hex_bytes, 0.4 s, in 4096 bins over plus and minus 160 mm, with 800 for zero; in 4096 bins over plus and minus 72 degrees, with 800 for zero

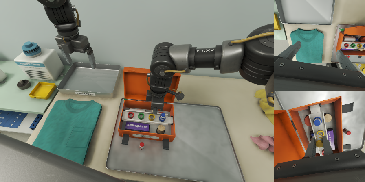R 86 533 337, 1 100 0, -10 0 -99, 21. L -241 367 466, 0 100 0, 95 0 -30, 110. Base. Camera 689, 0 77 64, 100 0 0

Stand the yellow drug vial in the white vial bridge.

7B381D9357FC7F8812D60800800800800800800000800800800
